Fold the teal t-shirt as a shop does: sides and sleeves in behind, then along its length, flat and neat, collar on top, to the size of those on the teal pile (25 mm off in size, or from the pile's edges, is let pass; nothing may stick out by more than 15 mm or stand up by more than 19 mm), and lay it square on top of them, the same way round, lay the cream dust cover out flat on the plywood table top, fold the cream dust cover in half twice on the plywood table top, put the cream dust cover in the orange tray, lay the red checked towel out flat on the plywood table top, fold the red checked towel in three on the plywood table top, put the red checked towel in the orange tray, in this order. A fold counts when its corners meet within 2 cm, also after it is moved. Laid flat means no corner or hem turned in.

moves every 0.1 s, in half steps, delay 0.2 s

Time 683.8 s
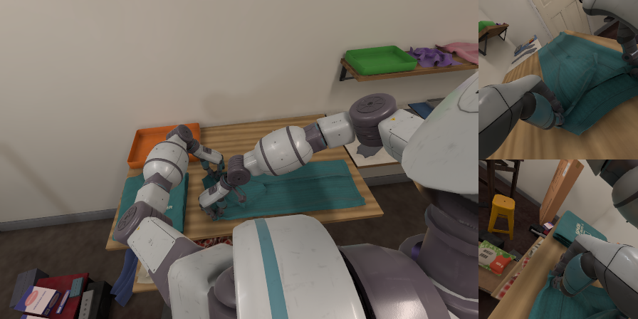C544 R458714391500600500400500491000t520543653i530561654m505561653e585609394 L455714445498600500400498492000t523450654i530431655m508435655e424646338

L499508498
R501508502m502489494
Rm502488494
hold
R498506501
L497510499
hold
R501508502 L497508499
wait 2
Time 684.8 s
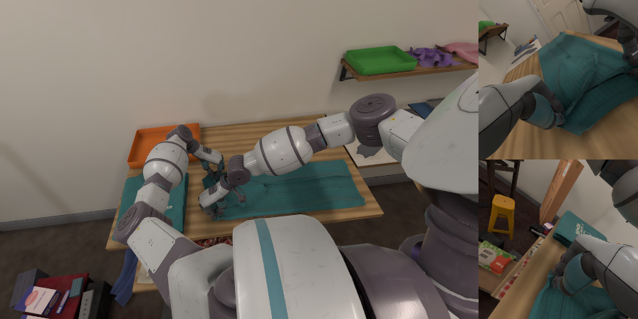C544 R458714391500600500400500491000t521543653i530561655m505561654e585609394 L455715445498600500400498492000t523450654i531432655m508435655e424647338

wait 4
R500500500 L500502500
R501494502 L500496500
R501484502498502501500 L500484500
R503474501 L501474502
R504464500 L505464502500498500500
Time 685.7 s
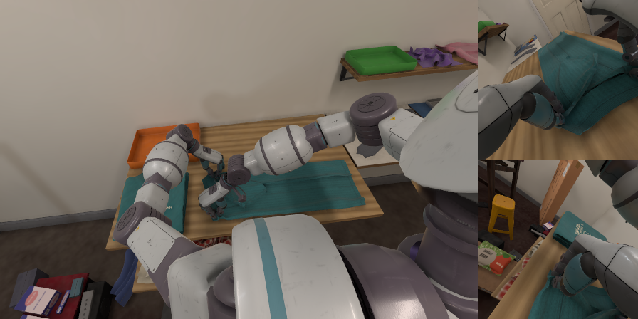C544 R458713391500600500400500491000t521543653i530561655m505561654e586608394 L455713445498600500400498492000t523450654i531432655m508435655e423646338

R506462499e510468506 L506462499
R509460500 L506460499
R509460500 L507460501
R512462500 L513462502
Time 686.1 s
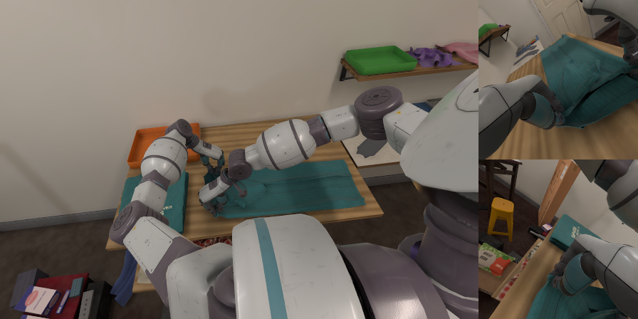C544 R459705391500600500400500491000t521543653i530561655m505561654e589602395 L456705445498600500400498491000t523450654i531432655m508435655e421644337

R512462500 L515462503
R514466501 L514464501
R514470501e514474504 L513472499
R510478501e511478503 L509480500
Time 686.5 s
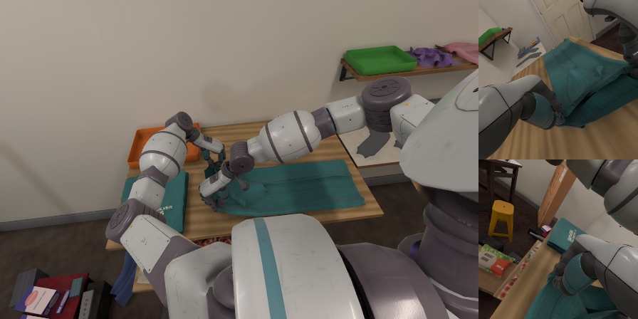C544 R462697391500600500400500491000t521543653i530561655m505561654e593597396 L458697446498600500400498491000t523450654i531432655m508435655e420642338

R504484500 L507486501
R503496498 L504496500
hold
hold
